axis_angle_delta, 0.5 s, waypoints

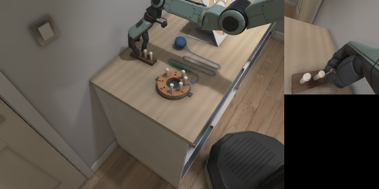R 759 285 856, 0 0 -100, 40 92 -1, 5, tips 20 43 149, 31 67 150, 9 67 150, -13 49 80. Base. Camera 34 712 1539, 54 -30 -79, -58 -81 -9

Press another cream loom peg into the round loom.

position: 0.0 0.0 0.0; rotation: 0.16 -0.40 -0.90 0.7; gripper: 0.0; thumb: 0.1 1.4 -0.4; index: -0.2 -0.7 -0.2; middle: -0.1 -0.6 -0.2; ring: 0.0 0.0 -0.4
base: 0.0 0.0 0.0
